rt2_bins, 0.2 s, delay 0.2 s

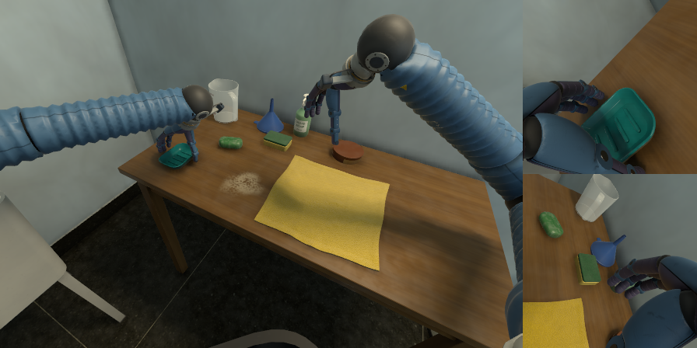R 595 -348 976, 0 0 -100, 100 0 0, 116, tips 15 -27 139, 23 111 142, 6 111 142, -11 111 137. L 802 1 791, -3 -4 -100, -71 -70 5, 109, tips 17 -13 147, 24 -135 133, 5 -139 138, -13 -136 132. Camera 141 -30 1288, 69 -25 -68, -30 -95 4

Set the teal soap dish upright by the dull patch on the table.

0 128 128 128 128 128 128 0 128 128 128 128 128 128 128 128 128 128 128 128 128 128 128 128 128 128 55 127 127 128 129 134 131 129 135 130 129 134 131
